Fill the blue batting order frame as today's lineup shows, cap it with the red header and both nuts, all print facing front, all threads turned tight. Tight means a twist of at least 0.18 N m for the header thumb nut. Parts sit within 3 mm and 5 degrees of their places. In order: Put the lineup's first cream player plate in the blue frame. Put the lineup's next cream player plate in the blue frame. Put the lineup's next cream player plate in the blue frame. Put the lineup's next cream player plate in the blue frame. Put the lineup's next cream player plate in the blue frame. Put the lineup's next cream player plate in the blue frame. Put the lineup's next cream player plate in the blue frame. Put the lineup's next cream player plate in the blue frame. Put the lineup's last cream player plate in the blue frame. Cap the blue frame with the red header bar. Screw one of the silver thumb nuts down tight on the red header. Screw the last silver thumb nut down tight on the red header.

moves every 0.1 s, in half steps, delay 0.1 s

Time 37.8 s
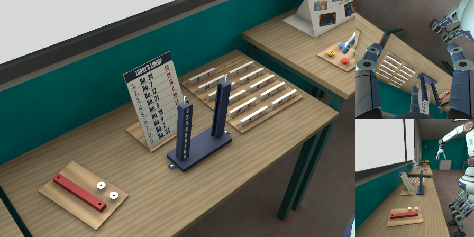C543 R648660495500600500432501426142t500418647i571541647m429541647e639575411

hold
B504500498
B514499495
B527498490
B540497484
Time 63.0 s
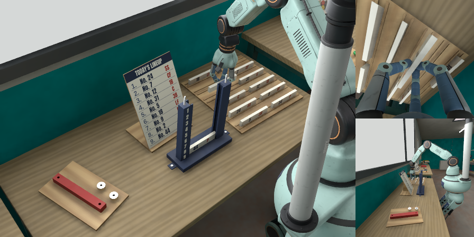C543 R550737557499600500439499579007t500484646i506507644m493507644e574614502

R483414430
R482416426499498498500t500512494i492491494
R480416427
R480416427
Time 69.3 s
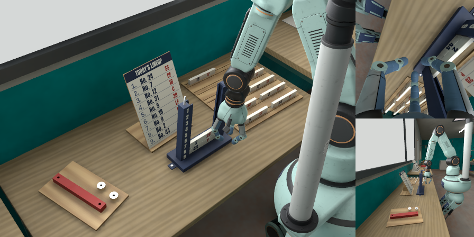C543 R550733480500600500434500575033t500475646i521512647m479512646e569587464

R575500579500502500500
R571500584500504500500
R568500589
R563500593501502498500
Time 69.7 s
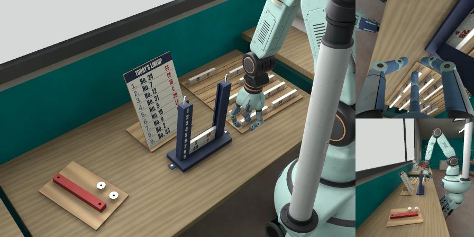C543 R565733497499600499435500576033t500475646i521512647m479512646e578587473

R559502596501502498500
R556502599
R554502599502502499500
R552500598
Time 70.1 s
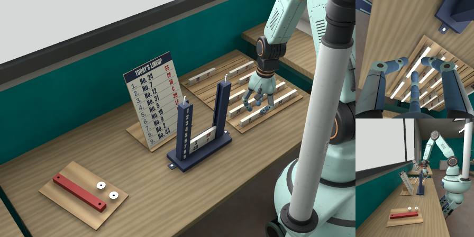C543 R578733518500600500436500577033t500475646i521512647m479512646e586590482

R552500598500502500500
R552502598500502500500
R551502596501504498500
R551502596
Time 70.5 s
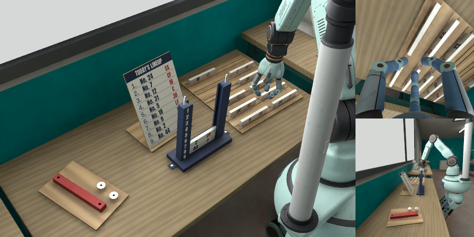C543 R589733539499600499438500578033t500475646i521512647m479512646e592596492

R551504594502502499500
R546516585
R541530574
R525534545
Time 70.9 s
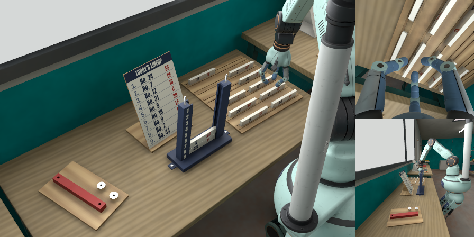C543 R600736559500600499439500579033t500475646i521512647m479512646e598605502

R510530520
R502518506
R500506500
hold
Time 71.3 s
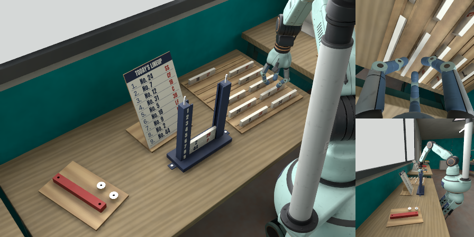C543 R602741563500600500439500579033t500475646i521512647m479512646e600611507

hold
hold
R500508500
R500520500
R500532500
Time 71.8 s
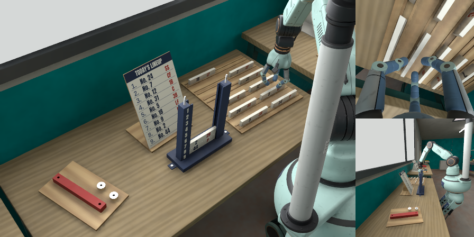C543 R602742563500600500439500579033t500475646i521512647m479512646e600612508

R500538500
R502534499
R500524500
R499514498
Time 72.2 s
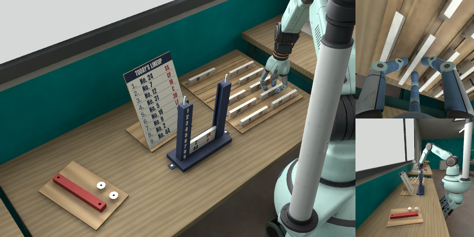C543 R603749563500600500439500579033t500475646i521512647m479512646e600616511

hold
R500500500
Rt500505500i496497500m504498500
Rt500511500m509495500
Ri495497500
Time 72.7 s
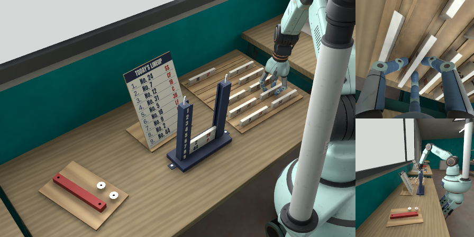C543 R602750563500600500439500579032t500476646i520512647m479512646e600618511

Rt500505500i495497500m504498500
Rt500499500i495497500m503498500
Rt500503498i497498498m503497498
Rt500509496i492495495m509493495
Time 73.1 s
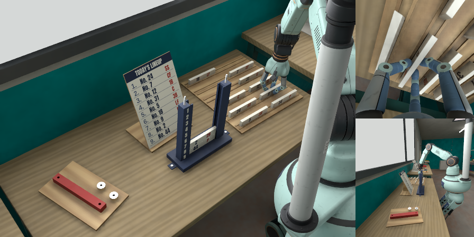C543 R602750563500600500439500579019t500483647i516509647m486509647e600618511

Rt500515494i488493492m514491492
Rt500515493i488492492m514491491
Ri491492494m511490493
Ri495491496m506490495
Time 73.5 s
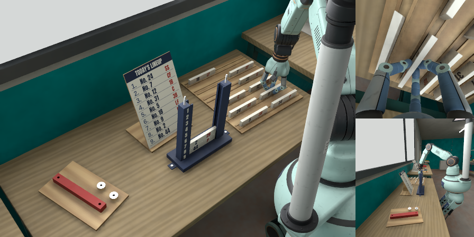C543 R603750563500600500439500579009t500485646i509508644m493508644e600618511

Ri496491497m504490496
hold
R500498500
R500486500i497490496m504489495
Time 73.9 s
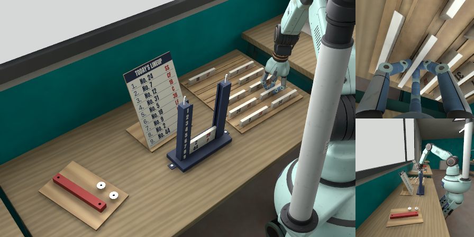C543 R603750563500600500439500579008t500485646i508507644m493507644e600618511

R498470499
R490446492i498490497m503488496
R479426483
R458422466
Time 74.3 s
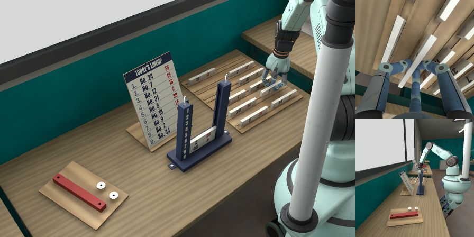C543 R602744562500600500439500579008t500485646i509507644m493507644e599613508

R439428452t500515492i499490497m502488496
R431432444
R430436442
R428438443498498501500i500490497m501488496
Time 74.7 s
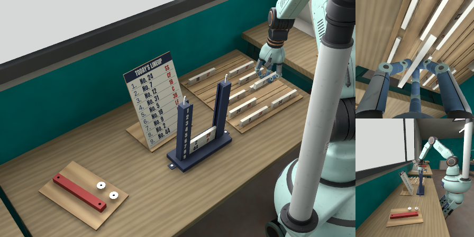C543 R590728553500600501439500579008t500484647i509507644m493507644e594599496

R429438445
R428436443
R428436443
R428436443
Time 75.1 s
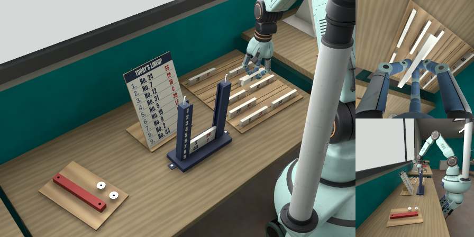C543 R574714540500600501438500579009t500484647i509506644m493506644e589588481

R429436445
R429436445498498501500
R428436443
R428438443t500517491i501490498m500488497
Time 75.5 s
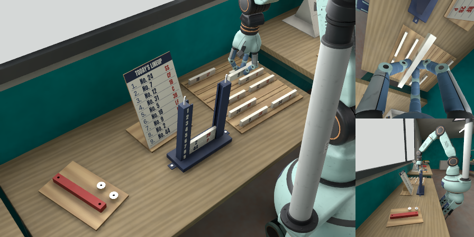C543 R559700527500600500438500578009t500484647i509506644m493506644e588581467

R430440442
R431442438500498500500
R432444432
R434448425
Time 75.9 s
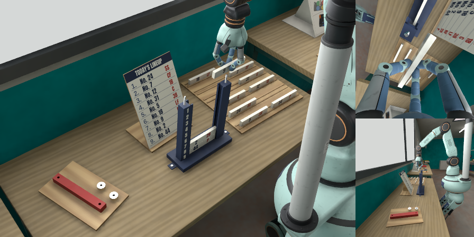C543 R544686514501600501437500578009t500484647i510506644m493506644e589577456

R439458421
R445474420
R454490423
R465514441
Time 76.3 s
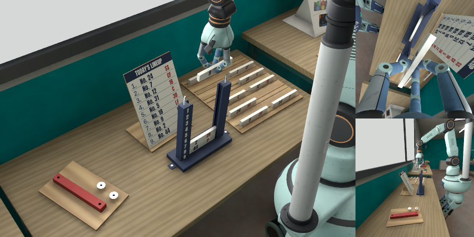C543 R531677497501600501437500578009t500484647i510506644m493506644e591575448

R477536461498498501500
R488542478
R496534493
R499520498
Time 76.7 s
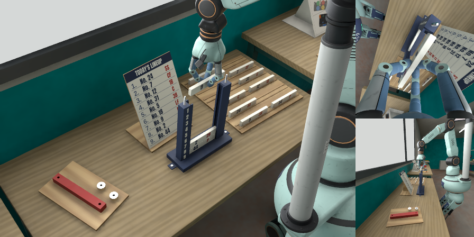C543 R525683487501600501436500577009t500484647i510506644m493506644e589576448

hold
hold
hold
hold
R500510500
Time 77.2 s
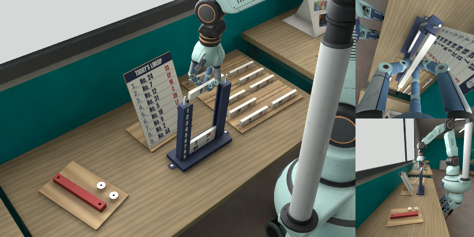C543 R525686487500600500436500577009t500484647i510506644m493506644e588576449

R498520501500502500500
R498526501
R499530498
R499540498
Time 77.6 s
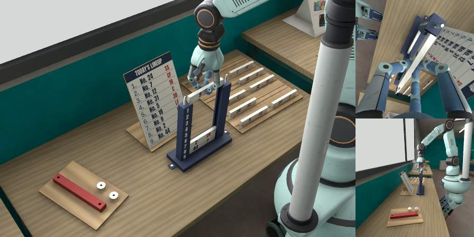C543 R525690487501600500437500578009t500484647i510506644m493506644e586577450

R500554500
R500574500
R500592500
R500600500
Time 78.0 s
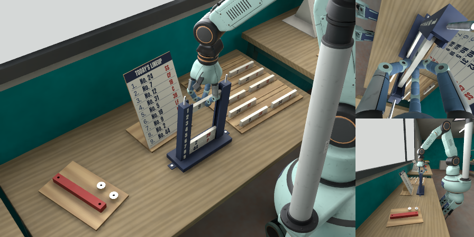C543 R525704487501600500437500578009t500484647i510506644m493506644e580579454

R500602500
R500598500
R500592500
R500570500
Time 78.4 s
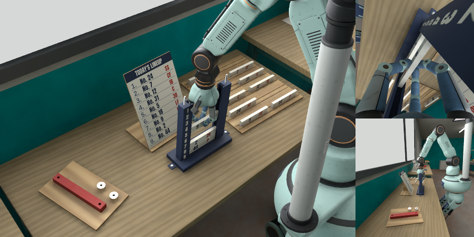C543 R525726487501600500437500577009t500484647i510506644m493506644e566588463

R500546500
R500530500
R500520500t500513494i500493499m502495498
R500510500t500505498i500498499m500497499
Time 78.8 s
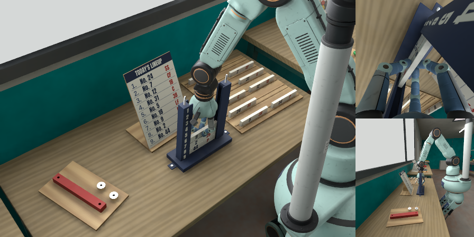C543 R525735487500600500437500578009t500484647i510506644m493506644e559595467

Rt500499500i501500500m499500500
Rt500496500i503501500m497501500
Rt500495500i505502501m495502501
Rt500492500i511505502m487505502
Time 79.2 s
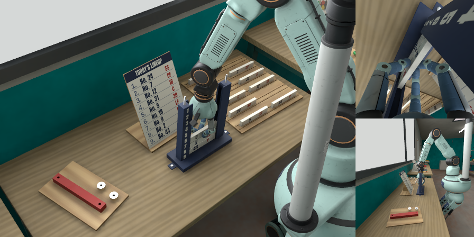C543 R525736487500600500437500578013t500481647i510507644m492508644e558595468

Ri510505502m488505502
Rt500497500
Ri503501501m496501501
hold
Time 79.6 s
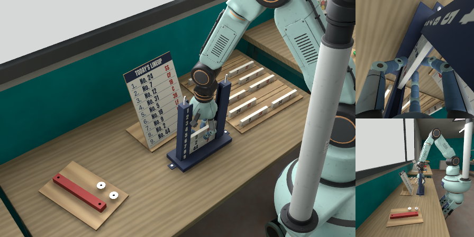C543 R525736487500600500437500577033t500474647i520512646m480512646e558596468

Rt500501500
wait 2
R500486500
R501472498
R509462489
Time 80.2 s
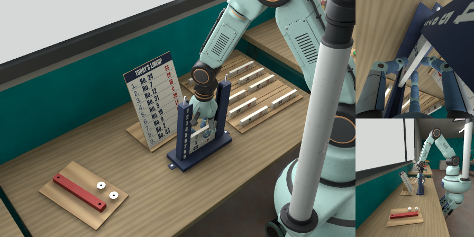C543 R525734487500600500437500578032t500476647i521512647m479512647e559595467

R520458476
R539470454
R560490440
R573500455
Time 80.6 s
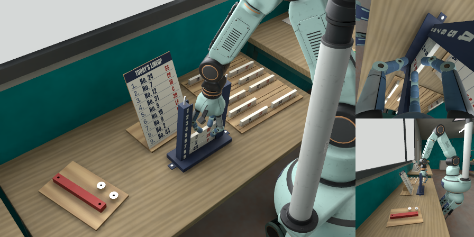C543 R531727480500600500437500577032t500476647i521512647m479512647e566588462

R581502484
R585504522
R587504553
R585504568500502500500
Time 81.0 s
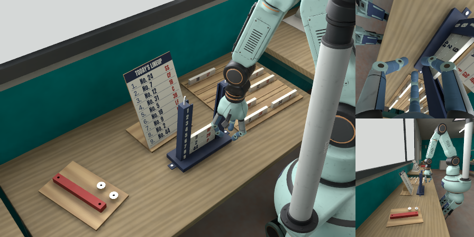C543 R549728479500600500437500577032t500476647i521512647m479512647e573584461

R582506571
R574506581
R560506589
R533506599
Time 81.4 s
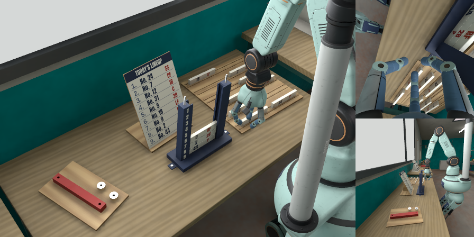C543 R566729496499600500438500578032t500476647i521512647m479512647e581584469

R509508608
R483508606501502498500
R466506605
R455506601
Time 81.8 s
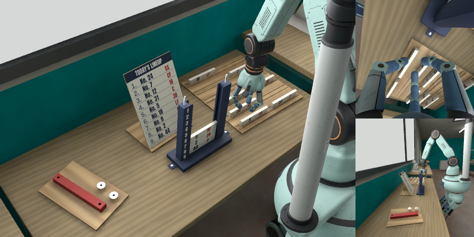C543 R566730518500600500438500579032t500476647i521512647m479512647e582590480

R450506599
R450506597
R450504599
R452504596501502502500
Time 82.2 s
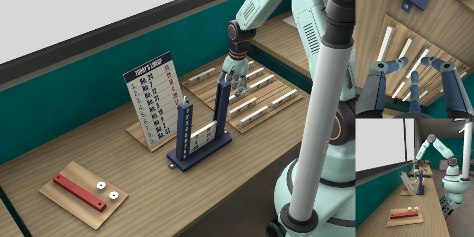C543 R555731539501600500438501579032t500476647i521512647m479512647e577599489

R450506599
R450506599
R450506597
R450506599
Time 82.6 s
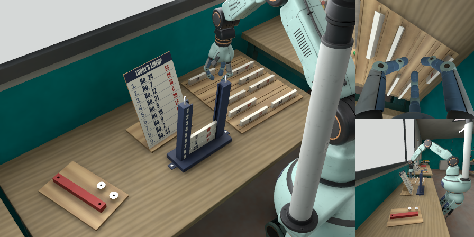C543 R545732561500600499439501579032t500476647i521512647m479512647e573612499

R452510596
R455522587
R462534573
R475536546
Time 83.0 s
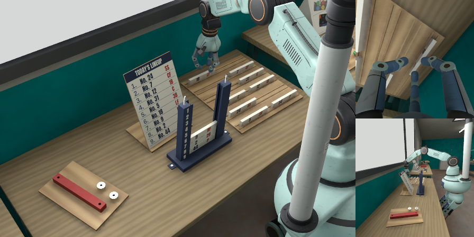C543 R535736580501600499439501579032t500476647i521512647m479512647e568632509

R489530522
R496516507
hold
hold
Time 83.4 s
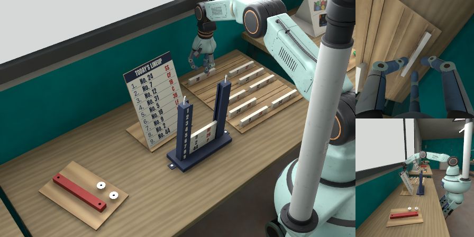C543 R532741585500600500439500579032t500476647i521512647m479512647e567645513

hold
hold
R500508500
R500520500
R500532500
